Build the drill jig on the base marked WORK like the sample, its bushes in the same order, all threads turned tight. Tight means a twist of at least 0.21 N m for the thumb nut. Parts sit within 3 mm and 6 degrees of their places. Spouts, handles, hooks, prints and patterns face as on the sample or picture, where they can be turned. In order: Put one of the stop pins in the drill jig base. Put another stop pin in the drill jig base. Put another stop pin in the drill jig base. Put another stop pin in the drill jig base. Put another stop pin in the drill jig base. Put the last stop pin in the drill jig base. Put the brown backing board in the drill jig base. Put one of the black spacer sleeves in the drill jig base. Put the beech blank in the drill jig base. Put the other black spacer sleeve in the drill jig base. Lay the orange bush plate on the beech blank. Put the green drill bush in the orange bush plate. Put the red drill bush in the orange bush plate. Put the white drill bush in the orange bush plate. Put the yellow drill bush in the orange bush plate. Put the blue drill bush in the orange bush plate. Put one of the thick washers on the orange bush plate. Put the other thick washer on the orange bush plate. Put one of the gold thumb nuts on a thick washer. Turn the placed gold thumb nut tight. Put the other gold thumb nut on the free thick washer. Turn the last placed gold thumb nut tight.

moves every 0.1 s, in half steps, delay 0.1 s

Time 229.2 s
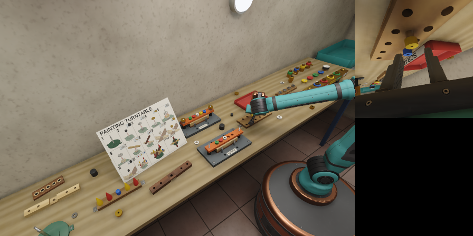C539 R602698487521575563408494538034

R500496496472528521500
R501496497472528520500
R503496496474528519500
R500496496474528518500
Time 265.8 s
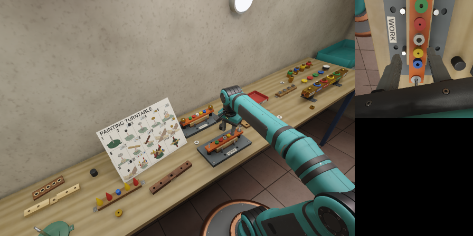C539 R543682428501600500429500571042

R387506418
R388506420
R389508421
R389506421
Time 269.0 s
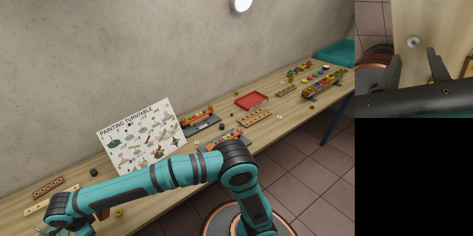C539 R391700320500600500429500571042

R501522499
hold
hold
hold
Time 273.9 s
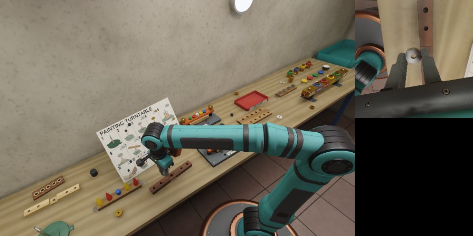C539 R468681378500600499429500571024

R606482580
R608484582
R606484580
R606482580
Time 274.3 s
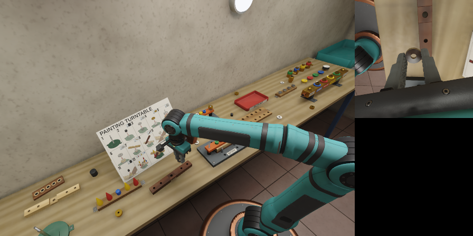C539 R487678392499600499429500571024

R608482579
R608486582
R606490580
R602500579
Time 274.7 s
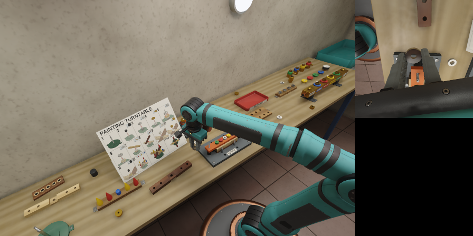C539 R506676406499600499429500571024

R593512573
R574532556
R548546537
R523546517
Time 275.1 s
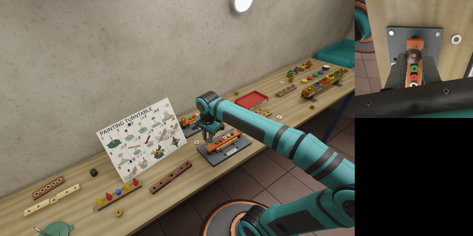C539 R520680417499600499429500571024

R507534507
R501518501
hold
R499500499
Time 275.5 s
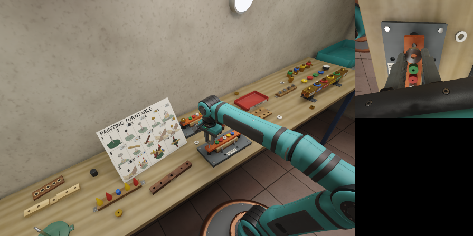C539 R521685418500600500429500571024

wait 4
R499500496
R497500494
hold
hold
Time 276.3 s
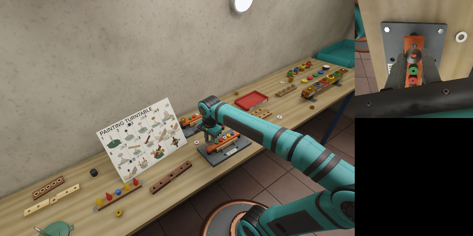C539 R521685418500600500429500571024

hold
R500500500
R501504501
R501508501
R500510500
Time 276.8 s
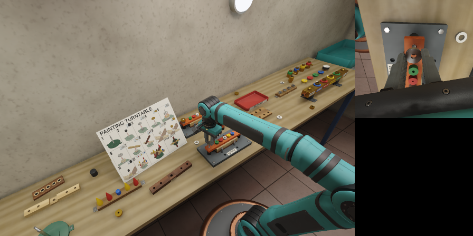C539 R521686418500600500429500571024

R499512499
R499518499
R499528499
R500534500
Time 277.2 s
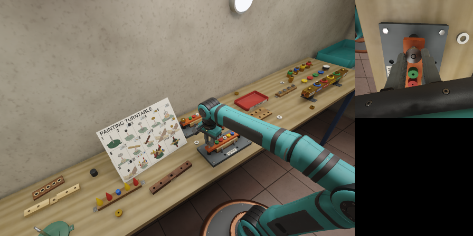C539 R521690418500600500429500571024

R500532497
R499524499
R500514497
hold
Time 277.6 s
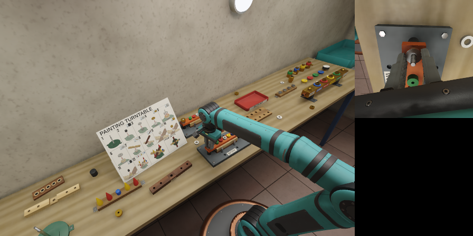C539 R521695418500600500429500571024

hold
hold
R499500499500500500523
hold
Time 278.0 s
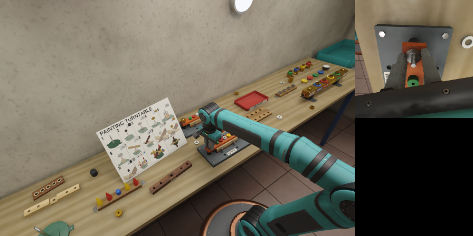C539 R521695418500600500429500571027

hold
hold
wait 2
R499492499
R500482497
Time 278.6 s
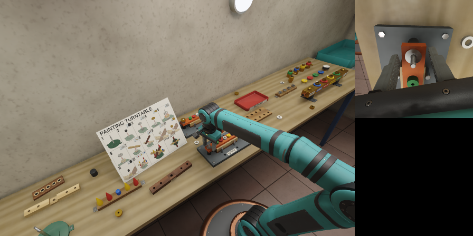C539 R521694418500600500429500571047

R494464494
R482446484
R457436472
R428444454
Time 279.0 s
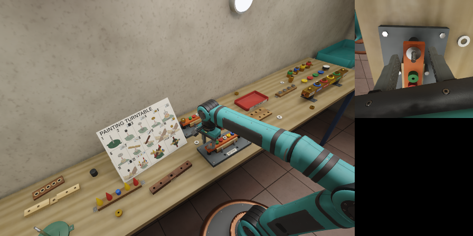C539 R518687416500600500430500571047

R404462438
R391482428
R387494424
R387502424
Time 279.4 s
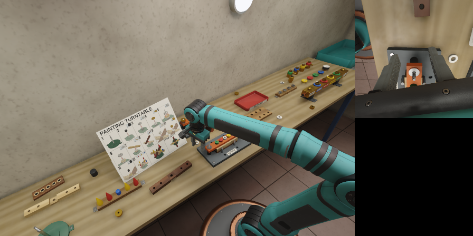C539 R500682405501600501430500571047

R384504424
R385504425
R384506424
R387506424
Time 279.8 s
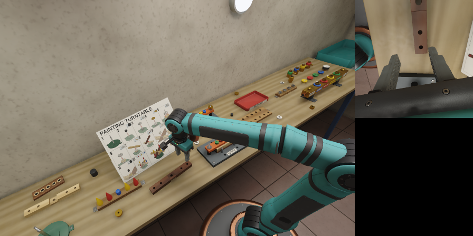C539 R478683391501600501429500571047

R387504424
R387506424
R387504424
R387506424
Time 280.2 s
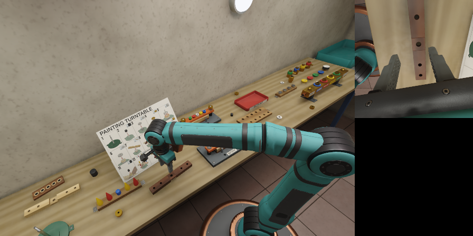C539 R458684378500600501429500571047

R387504424
R385506425
R385506425
R387506424
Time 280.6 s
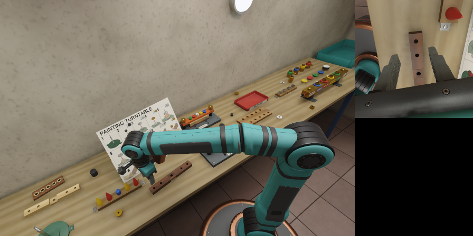C539 R440684366501600501429500571047

R387508424
R388512425
R391520428
R398532432
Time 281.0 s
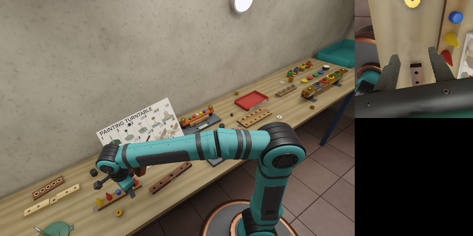C539 R420687353500600500429500571047

R416546442
R443558461
R470556479
R490544493
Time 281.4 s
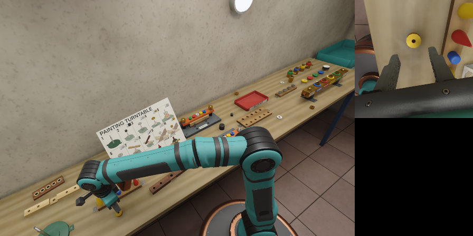C539 R408696345501600500429500571047

R497528497
hold
hold
hold
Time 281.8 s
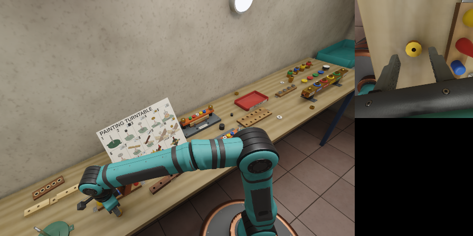C539 R408700345500600500429500571047

R503498500
hold
R504498501
R504498501
R504498501
hold
